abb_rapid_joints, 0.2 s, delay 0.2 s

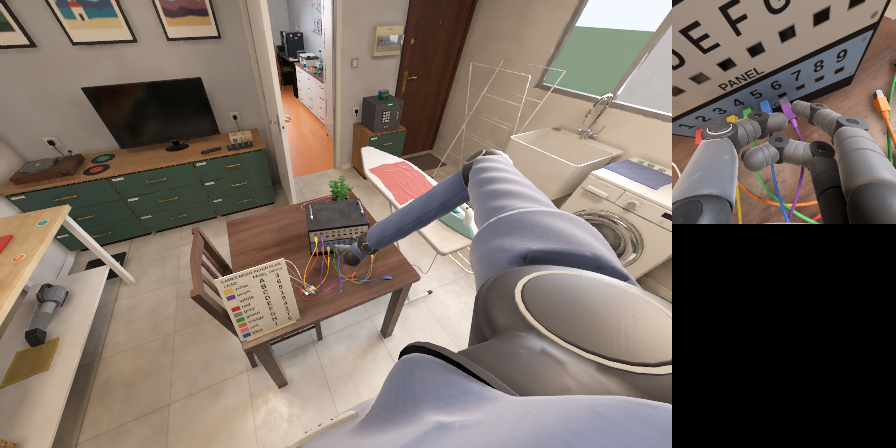R joints 72 58 -125 101 -7 -56 -113, 750 -501 821, 64 -31 -70, -66 -69 -31, 0, tips 0 -7 166, 15 19 177, -15 -25 119. Torso joints 916. Base. Camera 126 -54 1736, 61 -39 -69, -54 -84 0
MoveAbsJ [72.0,57.7,-125.5,101.5,-6.8,-56.4,-112.9], vmax, fine, tool0;
g_MoveTo 0.0;
Set_thumb [0.0,-7.3,165.9];
Set_index [15.2,18.5,177.2];
Set_middle [-15.2,-25.3,118.9];
Set_torso [916.1];
Set_base [0.0,0.0,0.0];

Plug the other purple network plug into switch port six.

MoveAbsJ [72.1,57.7,-125.1,101.0,-7.5,-55.8,-112.7], vmax, fine, tool0;
Set_thumb [0.0,5.2,157.8];
Set_index [15.2,-0.8,169.6];
Set_middle [-15.2,-25.3,118.7];
